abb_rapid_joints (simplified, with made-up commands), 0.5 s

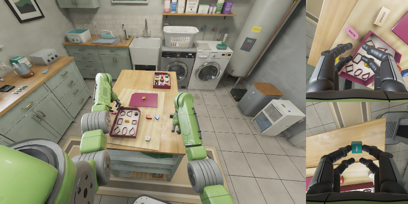R joints -21 8 54 50 120 148 -39, 535 -19 99, -1 0 -100, -100 0 1, 22, tips 18 -19 146, 18 19 146, -18 13 145, -18 -14 145. L joints 27 31 50 17 138 122 -116, 590 454 101, 0 0 -100, 68 -73 0, 22, tips 18 19 147, 18 -19 146, -18 -19 147, -18 19 147. Torso joints 774. Base. Head 15 45. Camera 115 25 743, 68 18 -71, 26 -97 0
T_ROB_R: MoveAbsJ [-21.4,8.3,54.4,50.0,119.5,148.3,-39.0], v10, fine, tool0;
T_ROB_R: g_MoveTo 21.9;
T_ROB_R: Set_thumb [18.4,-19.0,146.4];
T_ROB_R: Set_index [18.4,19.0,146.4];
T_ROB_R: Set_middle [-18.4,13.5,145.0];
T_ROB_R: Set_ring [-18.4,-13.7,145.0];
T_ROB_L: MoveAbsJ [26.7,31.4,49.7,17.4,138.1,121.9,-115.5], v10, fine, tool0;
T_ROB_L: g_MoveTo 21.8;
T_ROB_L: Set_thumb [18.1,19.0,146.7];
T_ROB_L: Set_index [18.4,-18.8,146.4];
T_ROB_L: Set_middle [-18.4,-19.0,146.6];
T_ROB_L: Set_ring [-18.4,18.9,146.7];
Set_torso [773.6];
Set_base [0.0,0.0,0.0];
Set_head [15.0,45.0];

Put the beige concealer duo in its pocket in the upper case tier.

T_ROB_R: MoveAbsJ [-21.3,8.0,54.7,50.2,119.4,148.4,-39.2], v50, fine, tool0;
T_ROB_R: g_MoveTo 7.4;
T_ROB_R: Set_thumb [18.4,-13.3,144.5];
T_ROB_R: Set_index [18.4,12.0,144.1];
T_ROB_R: Set_middle [-18.4,13.3,145.0];
T_ROB_R: Set_ring [-18.4,-13.6,145.0];
T_ROB_L: MoveAbsJ [26.6,30.9,50.3,17.6,137.9,122.1,-115.6], v150, fine, tool0;
T_ROB_L: g_MoveTo 21.7;
T_ROB_L: Set_index [18.4,-18.9,146.3];
T_ROB_L: Set_middle [-18.4,-18.8,146.8];
T_ROB_L: Set_ring [-18.4,18.5,145.9];
Set_base [-7.4,99.0,-9.2];
